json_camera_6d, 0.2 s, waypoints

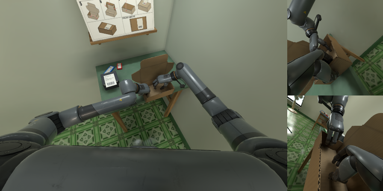R 112 -60 768, -23 50 83, -97 -20 -15, 29, tips 17 23 124, 25 68 125, 6 68 124, -13 40 67. L -4 -9 723, -11 28 95, -91 35 -21, 4, tips 16 -41 122, 25 -62 124, 6 -62 122, -14 -43 55. Base. Head 2 58. Camera 1445, 0 -53 -85
{"right": {"position": [0.112, -0.060, 0.768], "rotation": [-0.089, 0.842, -0.532, -0.969, -0.198, -0.150], "gripper": 0.029, "thumb": [0.017, 0.023, 0.124], "index": [0.025, 0.068, 0.125], "middle": [0.006, 0.068, 0.124], "ring": [-0.013, 0.040, 0.067]}, "left": {"position": [-0.004, -0.009, 0.723], "rotation": [0.390, 0.894, -0.222, -0.914, 0.348, -0.207], "gripper": 0.004, "thumb": [0.016, -0.041, 0.122], "index": [0.025, -0.062, 0.124], "middle": [0.006, -0.062, 0.122], "ring": [-0.014, -0.043, 0.055]}, "base": [0.000, 0.000, 0.000], "head": [0.032, 1.016]}

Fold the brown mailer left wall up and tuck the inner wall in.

{"right": {"position": [0.098, -0.073, 0.781], "rotation": [-0.094, 0.839, -0.536, -0.966, -0.207, -0.155], "gripper": 0.032, "thumb": [0.017, 0.019, 0.125], "index": [0.025, 0.068, 0.125], "middle": [0.006, 0.068, 0.124], "ring": [-0.013, 0.040, 0.067]}, "left": {"position": [-0.019, -0.025, 0.738], "rotation": [0.396, 0.886, -0.240, -0.912, 0.349, -0.214], "gripper": 0.001, "thumb": [0.021, -0.065, 0.111], "index": [0.025, -0.058, 0.122], "middle": [0.006, -0.055, 0.119], "ring": [-0.014, -0.043, 0.057]}, "base": [0.000, 0.000, -0.001], "head": [0.030, 1.015]}
